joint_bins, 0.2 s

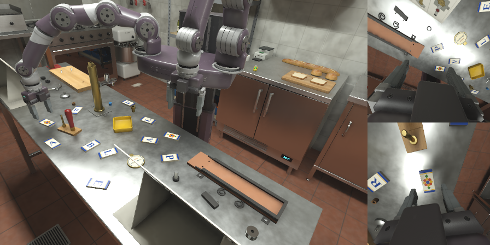R joints 54 72 12 59 0 38 -141, 361 -595 62, -1 1 -100, 100 -5 -1, 60. L joints -16 8 24 123 0 25 16, 335 108 267, 0 0 -100, 0 -100 0, 94. Torso joints 908. Base. Camera 947 322 639, -79 -27 -55, -37 93 6

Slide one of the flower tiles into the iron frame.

128 128 128 128 128 128 128 163 128 128 128 128 128 128 128 255 128 132 129 128
